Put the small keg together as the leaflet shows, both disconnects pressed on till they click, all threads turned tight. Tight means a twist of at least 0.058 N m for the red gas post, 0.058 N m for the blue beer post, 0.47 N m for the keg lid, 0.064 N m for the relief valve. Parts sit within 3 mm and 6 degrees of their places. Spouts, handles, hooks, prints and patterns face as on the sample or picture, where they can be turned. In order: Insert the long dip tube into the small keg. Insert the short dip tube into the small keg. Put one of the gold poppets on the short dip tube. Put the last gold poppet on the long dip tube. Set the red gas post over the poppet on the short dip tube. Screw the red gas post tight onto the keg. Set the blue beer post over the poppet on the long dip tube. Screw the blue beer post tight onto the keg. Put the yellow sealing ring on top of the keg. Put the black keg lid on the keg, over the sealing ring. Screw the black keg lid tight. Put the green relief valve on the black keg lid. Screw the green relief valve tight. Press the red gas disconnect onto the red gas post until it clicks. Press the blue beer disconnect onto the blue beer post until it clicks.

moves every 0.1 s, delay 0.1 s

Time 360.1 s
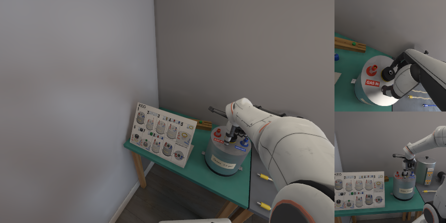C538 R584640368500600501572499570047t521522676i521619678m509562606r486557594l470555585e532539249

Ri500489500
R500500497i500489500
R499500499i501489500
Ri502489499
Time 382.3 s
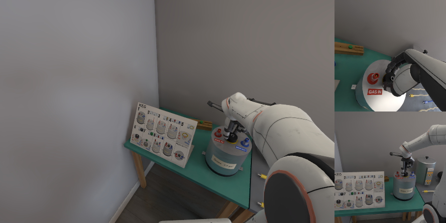C538 R584639376500600501580499560039t522535676i535588676m510601678r486561579l469559572e537538258

hold
hold
hold
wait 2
R508501494499508499500
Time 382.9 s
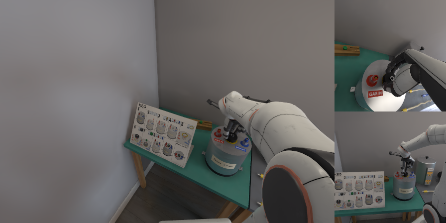C538 R584639376500600501583499556040t522534676i534589676m510600678r486561579l469559572e537538259

R508501494499514499500
R508502494499515499500
R508502494499516499500
R507502493498516499500
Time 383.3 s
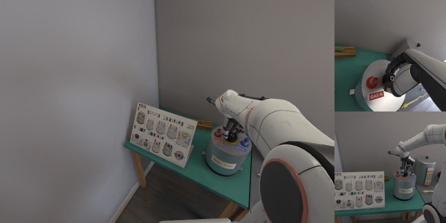C538 R585639376500600502589499545042t520532676i534588676m510601678r486561579l469559572e537538261

R507502494498516500500
R507502494499516500500
R507502493499515499500
R506502493498511499500
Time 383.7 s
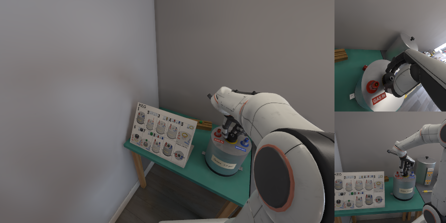C538 R585639376500600501596499527043t515531676i535589676m510600678r486561579l469559572e538538266

hold
hold
hold
R501499499500500500500
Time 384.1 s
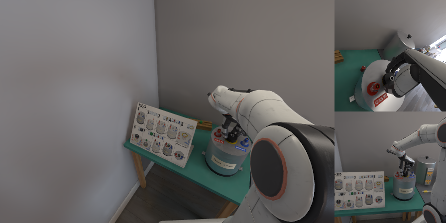C538 R585639376501600501598499520043t514531676i535589676m510600678r486561579l469559572e538539269

hold
hold
hold
R501499499500500500500
